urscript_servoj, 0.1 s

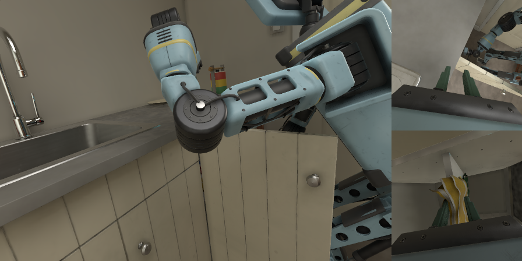R joints 60 1 -90 56 -66 -60 30, 517 56 525, 96 21 -15, 15 4 99, 35. L joints 102 50 -29 109 104 -110 -21, 474 253 1011, 8 -46 -88, -98 -17 0, 30. Torso joints 299. Base. Camera 99 819 1064, 53 -80 -26, -85 -52 -12
servoj([1.0546, 0.0102, -1.5785, 0.9823, -1.1542, -1.0556, 0.5233]) # right
rq_move(174) # right
servoj([1.7843, 0.8768, -0.5078, 1.9073, 1.8130, -1.9199, -0.3634]) # left
rq_move(185) # left
set_torso([0.299])
set_base([0.000, 0.000, 0.0000])

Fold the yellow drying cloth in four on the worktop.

servoj([1.0518, 0.0169, -1.5778, 0.9980, -1.1529, -1.0603, 0.5145]) # right
rq_move(194) # right
